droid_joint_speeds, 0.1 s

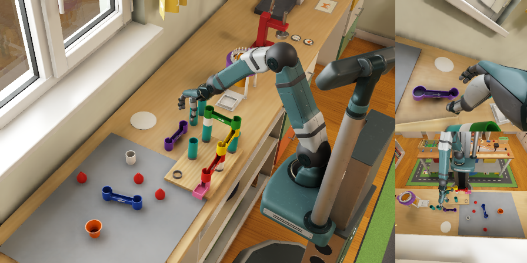R joints 9 27 114 1 19, 616 -61 150, 6 19 -98, 91 -41 -3, 66, tips 15 6 125, 21 87 126, 4 87 125. Torso joints 582. Base. Camera -255 1246 1573, 38 -61 -70, -82 -57 5

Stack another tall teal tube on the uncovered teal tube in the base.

[0.25, 0.22, -0.35, 0.08, -0.02, 0.31, 0.000, 0.000, 0.000, 0.000, 0.000, 0.000, 0.000, 0.000, 0.000, 0.000, 0.000, 0.000, 0.00]
